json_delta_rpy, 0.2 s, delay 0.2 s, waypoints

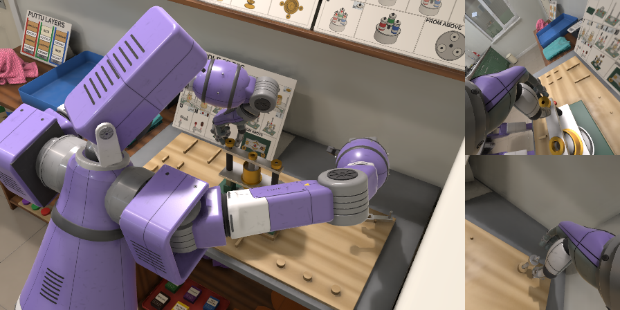R 626 -380 146, 0 0 -100, 100 0 0, 52, tips 15 14 124, 24 80 125, 6 80 125, -10 40 66. L 491 -26 239, 0 0 -100, 10 -99 0, 23, tips 14 -24 125, 24 -61 126, 6 -63 125, -10 -42 56. Base. Camera -414 -585 1100, 65 39 -65, 52 -85 1

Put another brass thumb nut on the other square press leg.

{"right": {"position": {"x": 0.3, "y": -0.2, "z": 0.8}, "thumb": {"thumb_x": 0.1, "thumb_y": -0.2, "thumb_z": 0.0}, "index": {"index_x": 0.0, "index_y": 0.2, "index_z": 0.0}, "middle": {"middle_x": 0.0, "middle_y": 0.5, "middle_z": -0.1}, "ring": {"ring_x": 0.0, "ring_y": 0.0, "ring_z": 0.1}}, "left": {"position": {"x": 0.0, "y": 0.0, "z": -4.0}, "rotation": {"roll": 0.4, "pitch": 0.2, "yaw": 0.0}, "grip": 0.09, "thumb": {"thumb_x": 2.1, "thumb_y": -13.5, "thumb_z": -3.3}, "index": {"index_x": -1.8, "index_y": 9.2, "index_z": -2.9}, "middle": {"middle_x": -0.2, "middle_y": 5.2, "middle_z": -2.1}, "ring": {"ring_x": 0.1, "ring_y": 0.8, "ring_z": 0.5}}, "base": {"forward": -0.2, "left": 0.4, "turn_left": 0.0}}
